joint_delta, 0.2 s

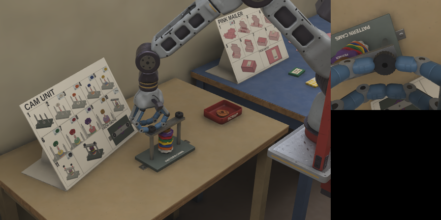R joints -46 39 93 1 48 -27, 704 438 906, -1 0 -100, 30 96 0, 22, tips 18 -20 130, 18 18 130, -18 7 126, -18 -6 126. Torso joints 394. Base. Camera -291 1374 1746, 61 -62 -49, -71 -70 1

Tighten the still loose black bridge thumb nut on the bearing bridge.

R501488524500485813485t500508496i500485493m500495497r500504497
